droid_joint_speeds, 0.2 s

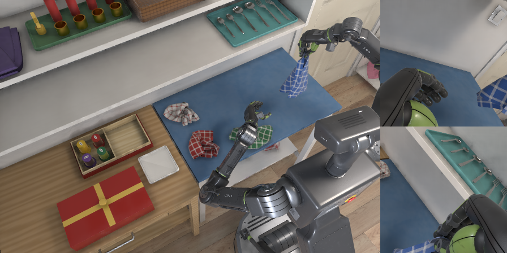R joints 120 51 -74 93 -84 87 -158, 487 -214 1255, 10 5 -99, 90 42 11, 0, tips 13 38 125, 21 51 126, 4 50 126, -12 47 121, -28 49 109. L joints 37 28 -45 125 30 -55 97, 455 -49 1005, 7 -91 -41, -100 -7 0, 49, tips 15 -15 124, 21 -79 125, 4 -79 125, -12 -80 122, -27 -82 109. Torso joints 388. Base. Camera -179 608 2206, 50 -21 -84, -45 -89 -4

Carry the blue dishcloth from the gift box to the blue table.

[0.00, 0.00, 0.00, 0.00, 0.00, 0.00, 0.00, 1.00, 0.000, 0.000, 0.000, 0.000, 0.000, 0.000, 0.000, 0.000, 0.000, 0.000, 0.000, 0.000, 0.000, 0.000, 0.000, 0.06, -0.12, -0.05, -0.23, 0.28, 0.34, -0.16, 0.58, 0.000, -0.013, 0.000, 0.000, 0.013, 0.000, 0.000, 0.010, 0.000, 0.000, 0.012, 0.000, 0.000, 0.013, 0.000, 0.000, 0.000, 0.000, 0.00]
